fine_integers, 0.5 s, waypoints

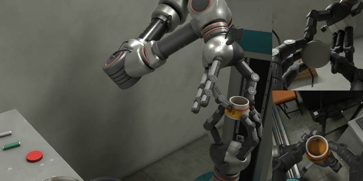R 537 34 270, 49 50 -71, 71 -70 -1, 33, tips 0 -27 145, 23 89 140, 0 24 146, -23 89 140. L 541 35 237, 0 0 100, 0 -100 0, 45, tips 0 30 144, 23 -27 146, 0 -33 147, -23 -22 145. Base. Camera 1161 134 579, -79 -44 -43, -48 88 -1
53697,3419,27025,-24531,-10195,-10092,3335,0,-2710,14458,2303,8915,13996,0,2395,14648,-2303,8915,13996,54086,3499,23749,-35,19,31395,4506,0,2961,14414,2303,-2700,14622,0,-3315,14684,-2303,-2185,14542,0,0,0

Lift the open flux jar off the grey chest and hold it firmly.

53601,3215,28520,-24490,-10467,-10032,4240,0,-3313,14481,2303,9026,13896,0,2969,14656,-2303,9027,13896,54062,3515,23744,-17,16,31405,3046,0,-91,13240,2303,-852,14122,0,-790,14033,-2303,-1053,14229,-2,3,0
